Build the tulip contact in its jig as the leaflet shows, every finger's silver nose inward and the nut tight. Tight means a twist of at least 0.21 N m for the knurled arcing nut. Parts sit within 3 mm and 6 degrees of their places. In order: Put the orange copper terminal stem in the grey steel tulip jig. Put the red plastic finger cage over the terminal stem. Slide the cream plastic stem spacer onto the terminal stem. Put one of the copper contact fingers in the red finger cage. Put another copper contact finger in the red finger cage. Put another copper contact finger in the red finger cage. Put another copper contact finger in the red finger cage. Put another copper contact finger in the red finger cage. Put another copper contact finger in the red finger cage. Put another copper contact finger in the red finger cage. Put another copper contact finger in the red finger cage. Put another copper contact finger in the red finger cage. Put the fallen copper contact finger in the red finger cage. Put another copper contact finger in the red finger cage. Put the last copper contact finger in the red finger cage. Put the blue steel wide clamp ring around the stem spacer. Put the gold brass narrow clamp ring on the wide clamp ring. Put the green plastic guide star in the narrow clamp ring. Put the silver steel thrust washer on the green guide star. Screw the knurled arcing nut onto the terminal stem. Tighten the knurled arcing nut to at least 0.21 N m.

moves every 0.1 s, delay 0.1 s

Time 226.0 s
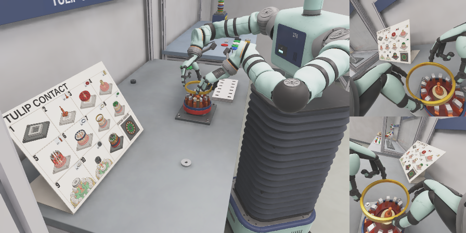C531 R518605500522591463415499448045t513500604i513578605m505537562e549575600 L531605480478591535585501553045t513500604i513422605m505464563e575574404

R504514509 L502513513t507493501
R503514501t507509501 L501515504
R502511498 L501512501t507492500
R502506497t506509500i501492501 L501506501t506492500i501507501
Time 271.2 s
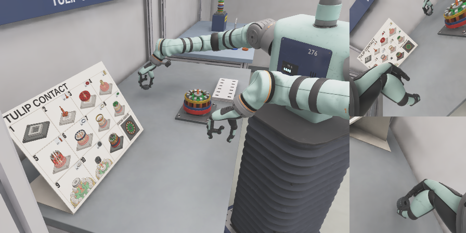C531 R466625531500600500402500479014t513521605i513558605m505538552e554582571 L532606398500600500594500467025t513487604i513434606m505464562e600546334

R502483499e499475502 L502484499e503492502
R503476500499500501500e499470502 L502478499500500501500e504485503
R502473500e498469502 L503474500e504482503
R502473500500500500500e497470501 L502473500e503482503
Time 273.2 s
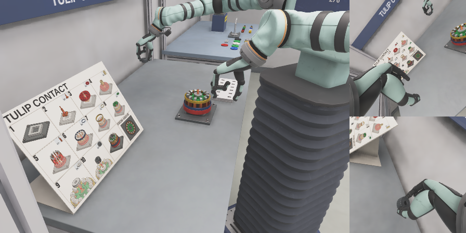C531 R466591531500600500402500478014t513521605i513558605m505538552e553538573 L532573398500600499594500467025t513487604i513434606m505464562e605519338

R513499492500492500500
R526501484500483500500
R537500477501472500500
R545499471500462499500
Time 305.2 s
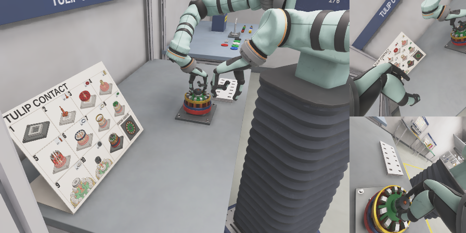C531 R525613492500600499587500549023t513515604i512564605m505536562e525540540 L532572398500600500594500467025t513487604i513434606m505464562e605519338

R500499500501442501500
R500499500501443501500
R501498500500443501500
R501499500500443500500
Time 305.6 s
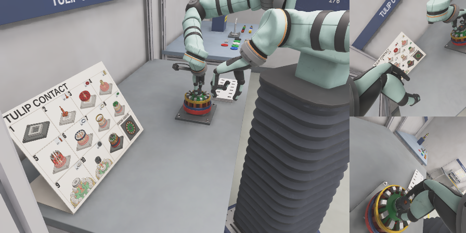C531 R525613492500600499519501598023t513515604i513564605m505536562e524542535 L532572398500600500594500467025t513487604i513434606m505464562e605519338

R501499500500444500500
R501499500500443501500e513511521
R501498500500447501500
R501498500500467501500
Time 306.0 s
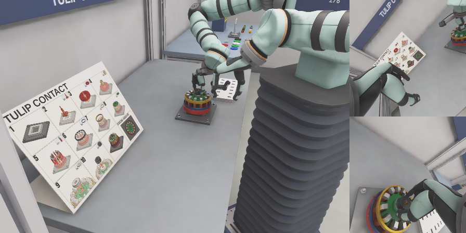C531 R525613492501600500438501578023t513515604i513564605m505536562e529546544 L532572398500600500594500467025t513487604i513434606m505464562e605519337

hold
hold
hold
hold
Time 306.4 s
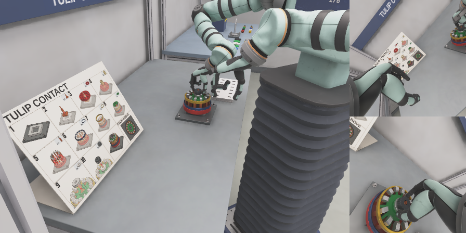C531 R525613492501600500424500565023t513515604i513564605m505536562e531547546 L532572398500600500594500467025t513487604i513434606m505464562e605519338

hold
R501499501
hold
hold
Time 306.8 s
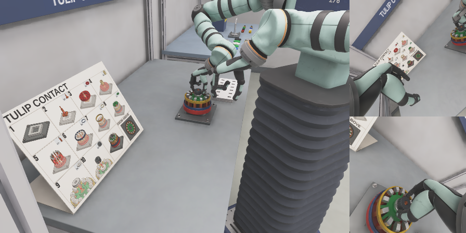C531 R525613492501600500424500565023t513515604i513564605m505536562e531547546 L532572398500600500594500467025t513487604i513434606m505464562e605519338

hold
R501498501500501500500t500503500i500497500
R501498501500502500500t500505500i500495500
R501498501500502500500i500495500
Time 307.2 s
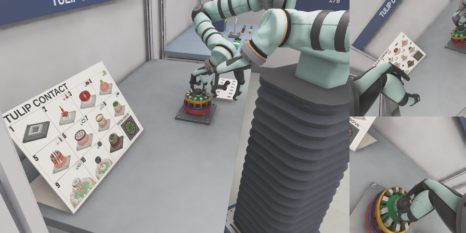C531 R525613493501600500425500566020t513517604i513562605m505536562e531547546 L532572398500600500594500467025t513487604i513434606m505464562e605519338

R502499500500503500500t500504500i500495500
R501499500500503500500t500499500i500495500
R501499500500502500500t500499500i500499500
R501498500500503500500t500504499i500496499
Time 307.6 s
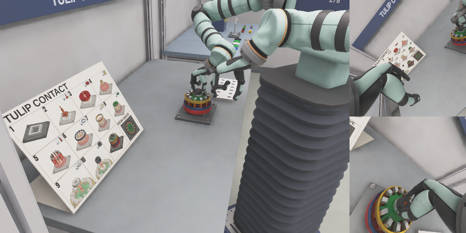C531 R525613493501600500428501569017t513518604i513559606m505536562e530547545 L532572398500600500594500467025t513487604i513434606m505464562e605519338

R501498500500507500500t501509499i501492498m500500498
R502499500500525500500t501511498i501490497m500500497
R502499500500545500500i501491498
R501499499501554500500t501510498i501490498m500500497
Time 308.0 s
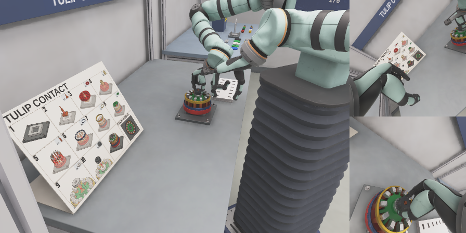C531 R525613493501600499458501591014t512520604i513557605m505536559e526544539 L532572398500600500594500467025t513487604i513434606m505464562e605519338

R502498499501556500500
R502498500500556500500m500500497
R502499500500556500500t502509498
R502498500500556500500
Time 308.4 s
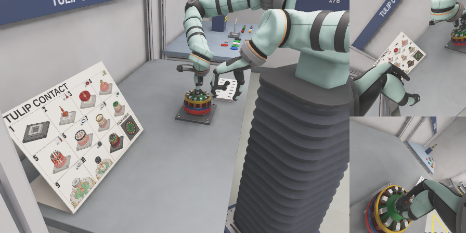C531 R525613493500600500541500591014t512521604i513558605m505536556e522539535 L531572398500600500594500467025t513487604i513434606m505464562e605519338

R502498500500556500500m501500498e505499513
R502499499500555500500
R501499499500555500500
R501498499500555500500m500501498
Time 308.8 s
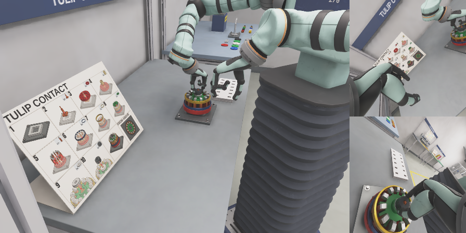C531 R525613492500600501596500528014t513520604i513557605m506537555e526538543 L531572398500600500594500467025t513487604i513434606m505464562e605519338

R501498499499555500500
R501499500499555501500
R501499500500554501500
R501499499500555500500
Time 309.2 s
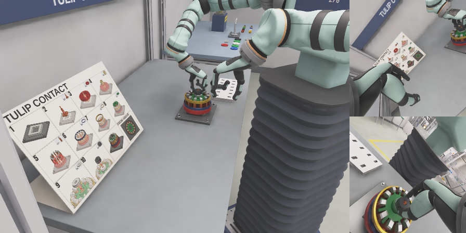C531 R525613492500600502584501446015t513520604i513557605m506537553e534534557 L532572398500600500594500467025t513487604i513434606m505464562e605519338

R501499499499555501500
R501499500499555501500e520478524
R501499500499551501500
R502498499499531501500
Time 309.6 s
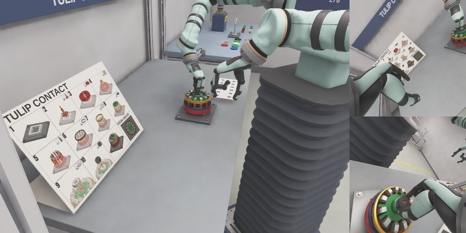C531 R524613492501600502517501401015t513520604i513557605m506537553e543526567 L532572398500600500594500467025t513487604i513434606m505464562e605519338

R502498499
hold
R502499499500500500500
hold
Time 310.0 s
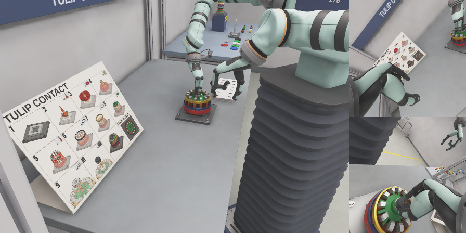C531 R525613492501600501508501400015t512519604i513556605m506537553e543525568 L531572398500600500594500467025t513487604i513434606m505464562e605519338

hold
R502498499500498501500t502508499i501494499
R501499500500494500500t500503500i500498500
R501499500501475500500t500499500i500501500
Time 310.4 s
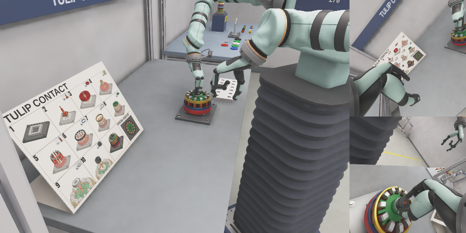C531 R524613492501600501512501401015t513519605i513557605m506537553e543525567 L532572398500600500594500467025t513487604i513434606m505464562e605519338

R502499499500454500500i500501500
R502499499499445499500t499498500i500501500
R501498499500443500500t499498500i500502500
R501498499500443500500t500496500i500504500e475514467
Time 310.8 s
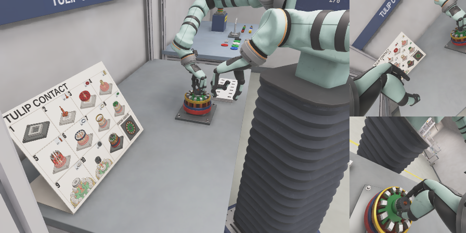C531 R525613492500600500578500437019t512517605i513559606m506537553e536534559 L531572398500600499594500467025t513487604i513434606m505464562e605519338

R502498500501443500500
R502498500501443500500t500498500i500503500m500499503
R502498500501443500500m500500505
R501498500501443501500t500501500m500500505
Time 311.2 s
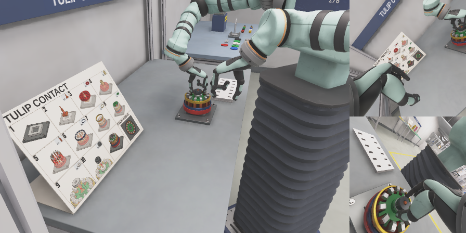C531 R525613492501600499598500519023t512514605i513563606m506537555e527538545 L531572398500600500594500467025t513487604i513434606m505464562e605519338

R501498500501443501500i500501500m500500505
R501499501501443501500m500500505
R500499501501443501500
R500498501501443501500
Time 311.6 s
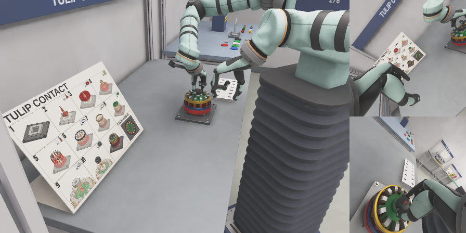C531 R525613493501600499549500587023t512515605i513563606m506537561e523540536 L532572398500600500594500467025t513487604i513434606m505464562e605519338

R500499500500443501500
R500499500500443501500
R501499500500443501500
R501499500500444501500
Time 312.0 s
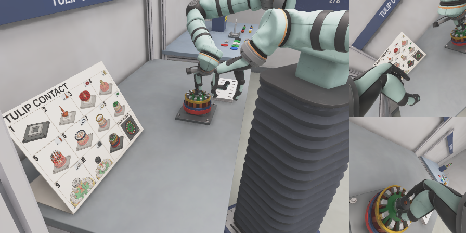C531 R525613493501600500465501594023t512515605i513563606m506537562e525543538 L532572398500600500594500467025t513487604i513434606m505464562e605519338

R500498500500447501500
R501498501500467501500e518512524
R501498501
hold
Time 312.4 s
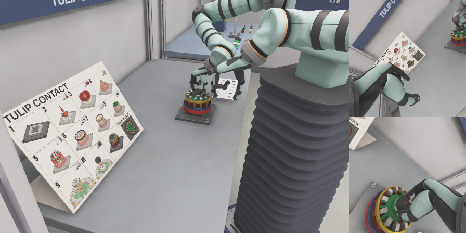C531 R525613493501600501424500565023t512515605i513563606m506537562e531548547 L532572398500600500594500467025t513487604i513434606m505464562e605519338

hold
hold
hold
R502499500500501500500t500505500i500494500
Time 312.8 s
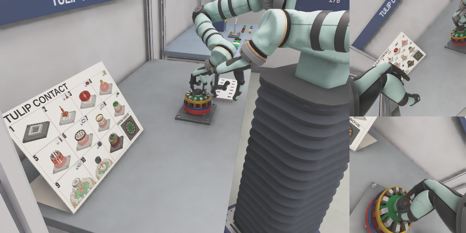C531 R524613492500600500424500565023t512515605i513563606m506537562e532548547 L531572398500600500594500467025t513487604i513434606m505464562e605519338

R502499500500502500500
R502499500500502500500t500505500i500494500
R501499499500503500500t500505500i500496500
R501499499500503500500t500502500i500499500
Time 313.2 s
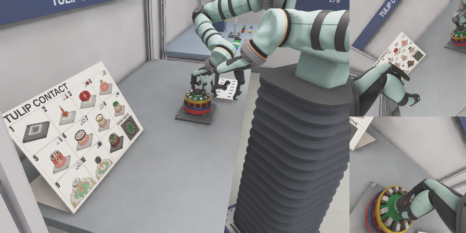C531 R525613493501600500427500568016t512520605i512559606m506537562e531548546 L532572398500600500594500467025t513487604i513434606m505464562e605519338

R501498499500502500500t501503499i501494498
R501498500500503500500t501507498i501489497m500500498
R501499500500507500500t502509498i502487497m500500497
R502499500499525500500t501509498
